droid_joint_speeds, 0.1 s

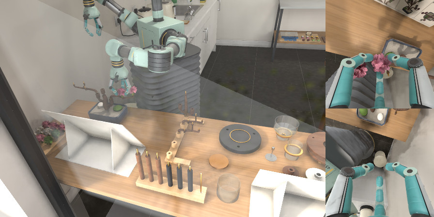R joints 141 35 -103 107 -85 117 -83, 365 -154 1180, 0 0 -100, 40 -92 0, 33, tips 0 -24 146, 21 12 146, -21 12 146. L joints 104 47 -96 127 -114 104 44, 397 189 952, 4 -3 -100, 100 -6 4, 40, tips 0 30 146, 23 -12 147, -24 -14 146. Torso joints 305. Base. Camera 750 1253 1577, -40 -72 -57, -84 53 -8

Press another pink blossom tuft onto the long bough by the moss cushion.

[0.00, 0.00, 0.00, 0.01, 0.00, 0.00, 0.00, 0.77, 0.000, 0.000, 0.000, 0.000, 0.000, 0.000, 0.000, 0.000, 0.000, 0.14, -0.02, 0.07, -0.02, 0.13, 0.11, -0.04, 0.64, 0.000, 0.000, 0.000, 0.000, 0.000, 0.000, 0.000, 0.000, 0.000, 0.000, 0.000, 0.000, 0.00]
